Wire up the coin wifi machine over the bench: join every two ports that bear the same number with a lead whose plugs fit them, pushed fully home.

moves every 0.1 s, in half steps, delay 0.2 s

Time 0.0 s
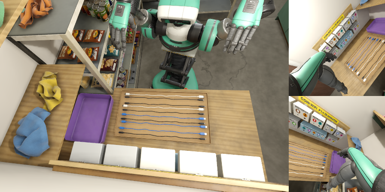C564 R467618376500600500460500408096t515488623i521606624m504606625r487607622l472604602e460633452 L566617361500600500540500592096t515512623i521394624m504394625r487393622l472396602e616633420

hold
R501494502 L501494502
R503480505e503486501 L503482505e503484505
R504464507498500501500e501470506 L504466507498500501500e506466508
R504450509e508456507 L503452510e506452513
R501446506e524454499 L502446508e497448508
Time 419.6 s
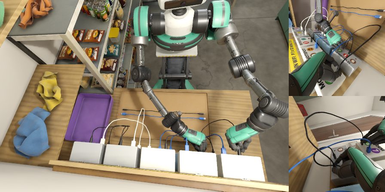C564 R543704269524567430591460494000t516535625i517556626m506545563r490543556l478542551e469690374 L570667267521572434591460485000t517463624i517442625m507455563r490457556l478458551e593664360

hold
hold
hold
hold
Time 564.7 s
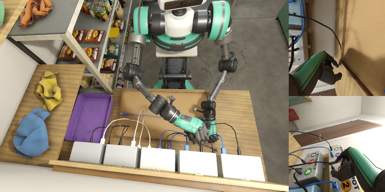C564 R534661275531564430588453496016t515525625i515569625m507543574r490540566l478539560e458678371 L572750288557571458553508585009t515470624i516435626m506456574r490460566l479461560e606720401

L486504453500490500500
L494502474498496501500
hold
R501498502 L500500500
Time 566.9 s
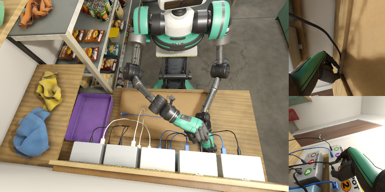C564 R534661275531564430588453496016t515525625i515569625m507543574r490540566l478539560e458678371 L570756276561570464543508590004t512467625i516440626m506456574r490460566l479461560e591717389

Lt503496499i500504499
Lt503494498i501505498m500500498r500500498l500499498
Lm500500497r500500497l501500497
Li501505498m500500497l501500497
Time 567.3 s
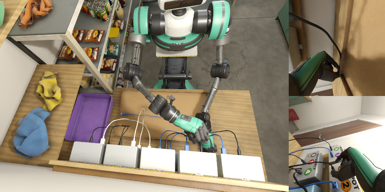C564 R534661275531564430588453496016t515525625i515569625m507543574r490540566l478539560e458678371 L570755276561570464543508590001t512465625i516442626m506456574r490460566l479461560e591717389

Li501506498m500500497r500500497l501500497
hold
Lm500500497r499499498l500499499
L501502502
L501494502500498500500t503496499i501505499
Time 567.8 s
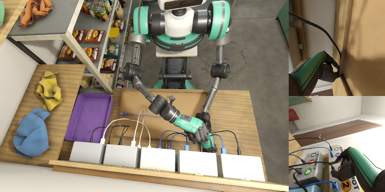C564 R534661275531564430588453496016t515525625i515569625m507543574r490540566l478539560e458678371 L570756276561570464543508590000t512464625i516442626m506456570r491460561l479461556e591717389

L501486502500496500500
L496476502t502496499m500500501
L492474506t500496499r500500501
L487476513
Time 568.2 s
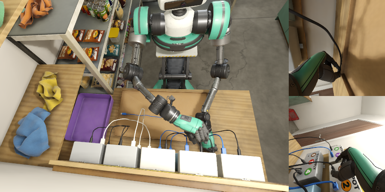C564 R534661274531564430588453496016t515525625i515569625m507543574r490540566l478539560e458678371 L570754276562570465542508590001t514465625i516442626m506456568r490459561l479460555e591717389

L482482522
L474488529
L472496529i500504499
L476502523l500500501
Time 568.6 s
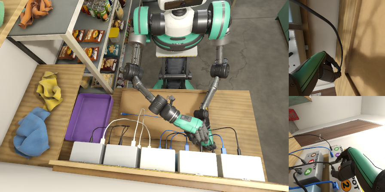C564 R534661275531564430588453496016t515525625i515569625m507543574r490540566l478539560e458678371 L567749279562570465542508590001t513465625i516442626m506456569r490459562l479460556e591718390

L482506518
L489510510
L497512504
L500510500
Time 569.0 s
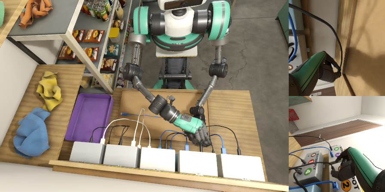C564 R534661275531564430588453496016t515525625i515569625m507543574r490540566l478539560e458678371 L562750284562570465542508590001t513465625i516442626m506456569r490459562l478460556e590720393

L500508500
L500506500
L501508502
hold
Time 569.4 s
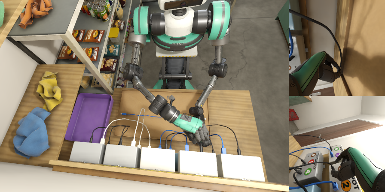C564 R534661275531564430588453496016t515525625i515569625m507543574r490540566l478539560e458678371 L562752284562570465542508590001t512465625i516442626m506456569r490459562l478460556e589720393

hold
hold
hold
hold
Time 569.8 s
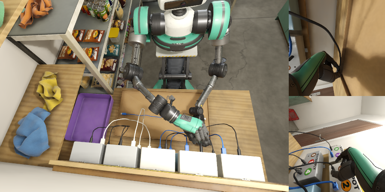C564 R534661275531564430588453496016t515525625i515569625m507543574r490540566l478539560e458678371 L562752284562570465542508590001t512465625i516442626m506456569r490459562l478460556e589720393

hold
L502502499
hold
hold
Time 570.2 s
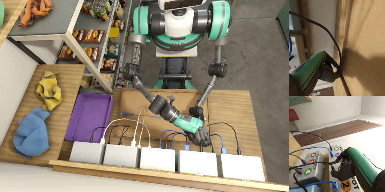C564 R534661275531564430588453496016t515525625i515569625m507543574r490540566l478539560e458678371 L562752284562570465542508590001t512465625i516442626m506456569r490459562l478460556e589720393

L504490504502502499500t502495499i501506498m500500501e515498499
L512478510501506502500t503490497i502511496m500500499r500500499l501500499
L522478518499516503500t502489497m500500497r500500497l501499498
L530486525499526503500t502492498i501507498
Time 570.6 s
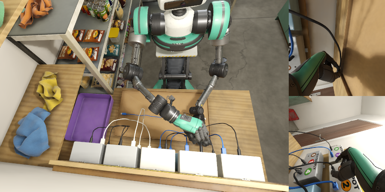C564 R534661275531564430588453496016t515525625i515569625m507543574r490540566l478539560e458678371 L562751285562570465543508590001t513465625i516443626m506456570r490459562l478460556e590720393

L533490526499532503500t502493498i501506498m500500497r500499498l500500498
L531492522500532504500m500500499
L528494520500532504500t502492498i501508497m500500499r500499499l500500499
L524496517500532504500t501491497i501509497m500500499r500499499l500499499
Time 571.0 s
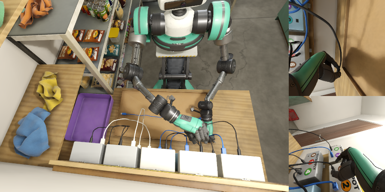C564 R534661275531564430588453496016t515525625i515569625m507543574r490540566l478539560e458678371 L568748289552571453559509580001t513465625i516443626m506456566r490459559l479459554e603721399

L521496514499532503500t501492498i501508498
L519496511500530504500t502491497i502509497m500500499r500500499l500500499
L515494508500530504500t502490497i502510496m500499498r500500498l500500499
L512494505500532504500t503488497i502511496r500499498l500500498
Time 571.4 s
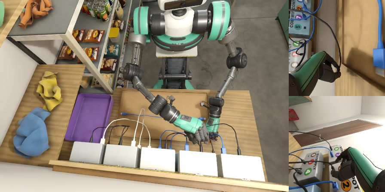C564 R534661275531564430588453496016t515525625i515569625m507543574r490540566l478539560e458679371 L572748292538572443576511564000t512465624i516443626m506456565r490458558l478459553e618716404

L511496504500532504500t502487496i501512495
L510496502500530504500i501512496m500500499
L507496501500530504500
L506496499500532504500t503488496
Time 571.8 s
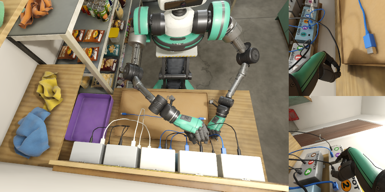C564 R534661275531564430588453496016t515525625i515569625m507543574r490540566l478539560e458679371 L574747293522573436588514546000t512464624i516443625m506455564r490457556l478459551e630706404

L507496496500528504500
L508496494499524503500
L506496490501524502500t503490497i502511496
L505492487502528504500t502493499i501507498
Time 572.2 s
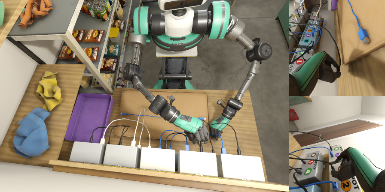C564 R534661275531564430588453496016t515525625i515569625m507543574r490540566l478539560e458679371 L575746293506573432595516526000t512464624i516443626m506455563r490457556l478459551e638692400

L501486484500532504500t502494499i501506498m500501501r500501501l501500501
L497478477498534505500t502493498m500501502r500501502l501500502
L495466471498532505500t502491497i501508497
L492452466498528505500t502493498i501506498
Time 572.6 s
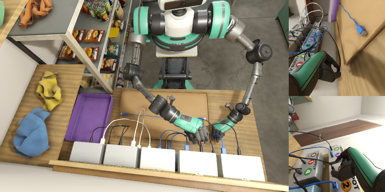C564 R534661275531564430588453496016t515525625i515569625m507543574r490540566l478539560e458679371 L576744290491573433598518506001t512465625i516443626m506455564r490457557l478459551e636691396

L493438463499522503500m500500501
L491428464501516502500m500500501l500501501
L493420468500508500500r500500501
L493420472
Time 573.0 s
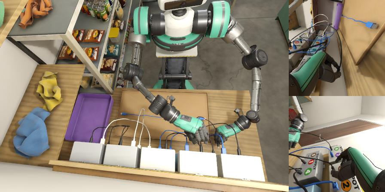C564 R534661274531564430588453496016t515525625i515569625m507543574r490540566l478539560e458679371 L574733282476572435597522488001t513465624i516443626m506456565r490458558l479459553e629693389

L494420474
L491422473500500500500e490466471
L494432474e488466470
L497450475
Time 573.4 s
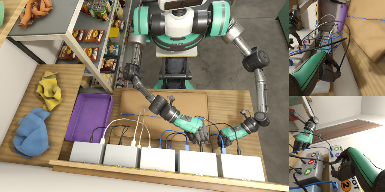C564 R534661275531564430588453496016t515525625i515569625m507543574r490540566l478539560e458678371 L572716276474572436597522485001t513465624i516443626m506456566r490458559l478460554e626688382

L496468484
L498486492
hold
L500498500
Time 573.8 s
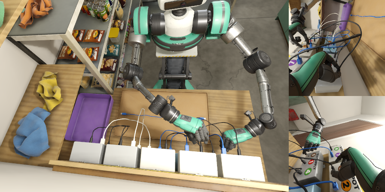C564 R534661275531564430588453496016t515525625i515569625m507543574r490540566l478539560e458678371 L571707271474572436597521485001t513465624i516443626m506456566r490458559l478460554e624682377

hold
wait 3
L499500498498492501500i501507498m500500501
L498500496496482500500t502492498
L497500495496480500500r500500499
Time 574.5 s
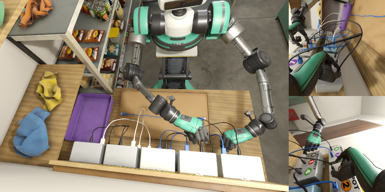C564 R534661275531564430588453496016t515525625i515569625m507543574r490540566l478539560e458678371 L571707271474572436597522485001t513465624i516443626m506456566r490458559l478460554e623682377

L496500496496484500500m500500499l500499499
L498500496498490501500i501508497
L499500498498496501500
hold
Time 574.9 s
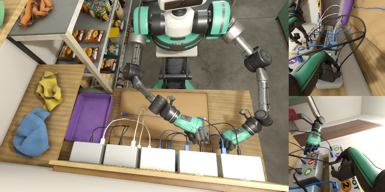C564 R534661275531564430588453496016t515525625i515569625m507543574r490540566l478539560e458678371 L571707270482570431598521497000t513465624i516442626m506456566r490458559l478460553e626683379

hold
L500498500t502491497i502509497l501500500
L499498498t502486495i502513495m500500499r500500499
L497498495t502485495i502515495m500499498l500500499
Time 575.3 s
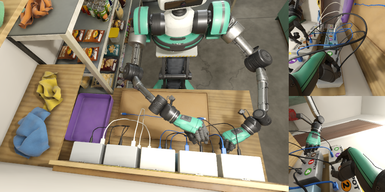C564 R534661275531564430588453496016t515525625i515569625m507543574r490540566l478539560e458678371 L571707269483570430598522498000t513465625i516443625m506456566r490458558l478459553e626683380

L498500492r499499498
L499500489l500499499
L500498487t503483495i503516494m500500499
L500498482t503480493i503519492
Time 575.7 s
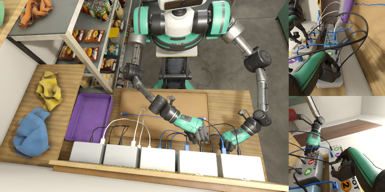C564 R534661275531564430588453496016t515525625i515569625m507543574r490540566l478539560e458678371 L571707269483570430598522498000t512464624i516443626m507455564r490458557l478459552e625683379

L500498478t503477491i504521490l500500499
Lt503474489i505524489r500500499
L501500484t502471487i505526487
Lt502468485i506528485
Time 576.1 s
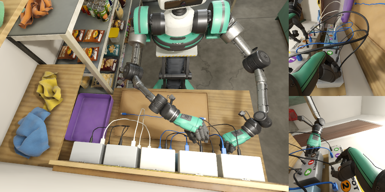C564 R534661275531564430588453496016t515525625i515569625m507543574r490540566l478539560e458678371 L571707267483570431598522498000t514465625i516444625m507455563r489457556l478458551e623683377

hold
L501502484t502464482i506533481
L500502478t503461479i507536478
L500500473t506460478i508537477
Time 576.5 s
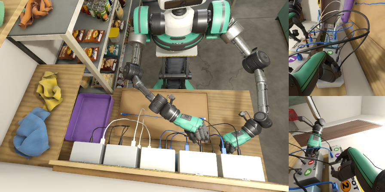C564 R534661275531564430588453496016t515525625i515569625m507543574r490540566l478539560e458678371 L571707267483570431598522498000t515464624i516444625m507455563r490457556l478458551e623683377

L500500469
L501500466i507537476
L501504466
L505506473
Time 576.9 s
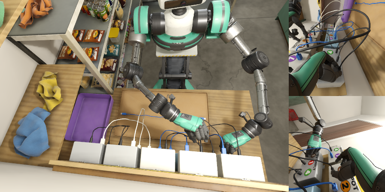C564 R534661276531564430588453496016t515525625i515569625m507543574r490540566l478539560e458678371 L570707266483570431598522498000t519463624i517444625m507455563r490457556l478458551e621683375

L505506478
hold
hold
L503508479
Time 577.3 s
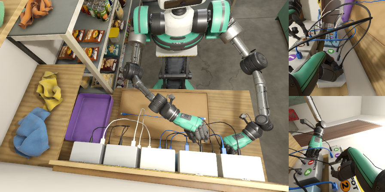C564 R534661276531564430588453496016t515525625i515569625m507543574r490540566l478539560e458678371 L570706264483570431598522497000t525462623i516444625m507455563r490457556l478458551e619682374

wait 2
L505506487
L504504494t495468484i507532482m500500499
L504502498t494473488i506528486
L504502498t494476489i505525488
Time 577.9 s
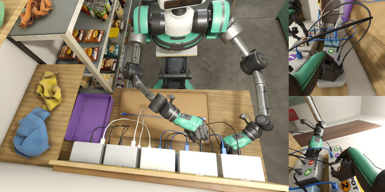C564 R534661276531564430588453496016t515525625i515569625m507543574r490540566l478539560e458678371 L570706264483570431598522497000t526461623i516444625m507455563r490457556l478458551e619682374

L502502499t494478491i505523489
Lt494480492i504522490
Lt494482493i504521491
Li504520492
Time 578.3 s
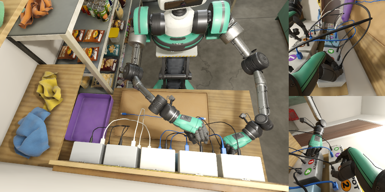C564 R534661275531564430588453496016t515525625i515569625m507543574r490540566l478539560e458678371 L570706264483570430598522498000t524461623i516443625m507455562r490457556l478458551e621682375

Lt495482493i503519492
Lt495483493
Lt496487496i502514495
L502500499t499496499i501505499
L501500502t500501500i500499500
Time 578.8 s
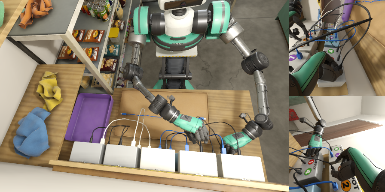C564 R534661275531564430588453496016t515525625i515569625m507543574r490540566l478539560e458678371 L570706264483570430598522498000t523462624i516443626m507455562r490457556l478458551e621682375

Lt500501500
Lt500502500i500499500
L499502512497502499500t500502500i500498500
L500502522497504499500t498505500i499494500m500500502r500501501l500501501
